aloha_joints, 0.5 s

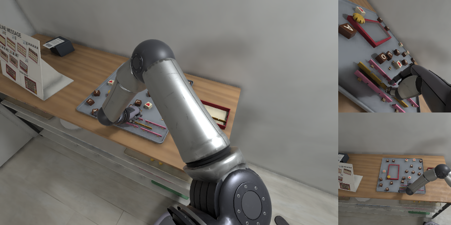R joints 118 18 19 96 -93 -62 145, 515 -252 834, 2 -9 -100, 24 -97 9, 2, tips 12 29 105, 13 50 106, 6 37 62, -8 34 55. Torso joints 760. Base. Head -46 52. Camera 103 -56 1427, 43 -45 -78, -72 -70 0
[2.054, 0.306, 0.326, 1.668, -1.630, -1.080, 2.524, 0.02, 0.012, 0.029, 0.105, 0.013, 0.050, 0.106, 0.006, 0.037, 0.062, -0.008, 0.034, 0.055, 0.760, 0.000, 0.000, 0.000, -0.801, 0.900]

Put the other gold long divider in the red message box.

[2.022, 0.296, 0.319, 1.648, -1.640, -1.065, 2.540, 0.02, 0.012, 0.029, 0.105, 0.013, 0.049, 0.106, 0.005, 0.037, 0.061, -0.008, 0.034, 0.055, 0.760, 0.000, 0.000, 0.000, -0.800, 0.900]
